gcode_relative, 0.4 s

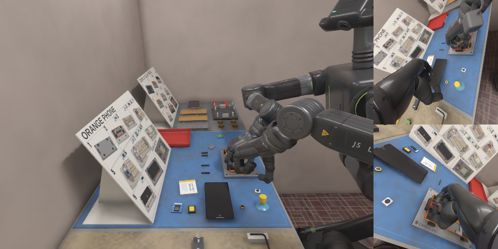R 422 149 16, 2 4 -100, 98 18 3, 3, tips 17 34 106, 18 59 108, 6 44 63, -10 42 56, -22 42 51. L 379 333 107, 0 0 -100, -84 55 0, 14, tips 17 -26 106, 17 -67 108, 6 -44 74, -10 -40 66, -21 -39 59. Base. Camera 399 875 470, 25 -90 -37, -97 -25 -5

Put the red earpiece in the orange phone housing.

T1 G91 G1 X-0.4 Y-0.1 Z0.1 A0.1 B0.4 C0.0 S5.9
T1 M100 (thumb) -0.5 -4.5 1.6
T1 M100 (index) -0.5 6.1 2.0
T1 M100 (ring) 0.2 -0.5 1.0
T2 G91 G1 X0.0 Y0.0 Z0.0 A0.0 B0.0 C0.0 S14.6
